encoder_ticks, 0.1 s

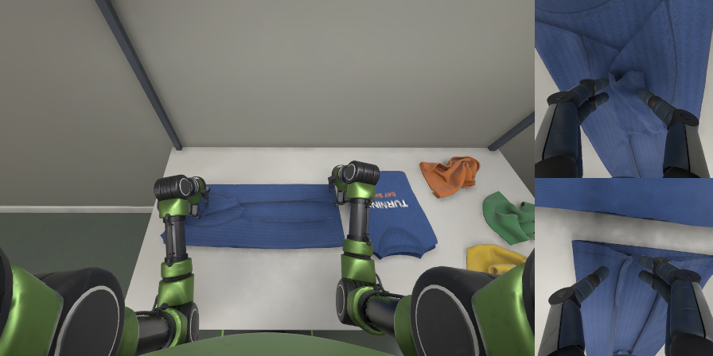R joints 9 2 108 14 -77 159, 512 -267 850, -9 -1 -100, -97 -23 9, 40, tips 0 -29 145, 12 28 146, -12 28 146. L joints 8 -6 118 15 -80 154, 459 251 859, -7 4 -100, 94 -34 -8, 40, tips 0 29 145, 12 -28 147, -12 -28 146. Torso joints 630. Base. Head 0 57. Camera 102 0 1622, 54 0 -84, 0 -100 0
2151,2072,3274,2203,1167,3854,40,0,-29,145,12,28,146,-12,28,146,2137,1979,3390,2222,1142,3795,40,0,29,145,12,-28,147,-12,-28,146,630,0,0,2048,2048,2700

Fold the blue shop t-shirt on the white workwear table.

2152,2079,3319,2205,1130,3853,41,0,-30,145,12,28,146,-12,29,146,2122,2006,3415,2222,1115,3695,41,0,29,145,12,-29,147,-12,-29,146,630,0,0,2048,2048,2700
